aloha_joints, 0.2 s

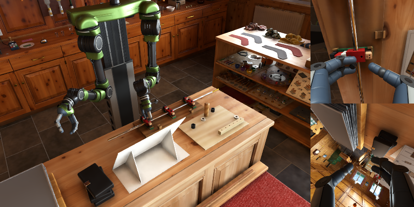R joints 50 -10 136 1 -38 -145, 434 -557 1146, 77 -32 -55, -9 80 -60, 41, tips 0 -30 145, 12 29 147, -12 29 147. L joints -46 2 115 -23 -84 -148, 410 -58 957, 0 0 -100, 99 -16 0, 25, tips 0 21 130, 12 -20 131, -12 -21 130. Torso joints 690. Base. Camera 1503 -664 1967, -69 43 -58, 56 83 -6
[-0.799, 0.032, 2.013, -0.394, -1.459, -2.582, 0.20, 0.000, 0.021, 0.130, 0.012, -0.020, 0.131, -0.012, -0.021, 0.130, 0.870, -0.178, 2.379, 0.009, -0.667, -2.522, 0.33, 0.000, -0.030, 0.145, 0.012, 0.029, 0.147, -0.012, 0.029, 0.147, 0.690, 0.000, 0.000, 0.000]

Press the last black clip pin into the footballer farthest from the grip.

[-0.798, 0.032, 2.015, -0.393, -1.461, -2.583, 0.18, 0.000, 0.020, 0.130, 0.012, -0.020, 0.130, -0.012, -0.022, 0.131, 0.870, -0.179, 2.379, 0.008, -0.666, -2.522, 0.33, 0.000, -0.030, 0.146, 0.012, 0.028, 0.147, -0.012, 0.028, 0.147, 0.690, 0.000, 0.000, 0.000]
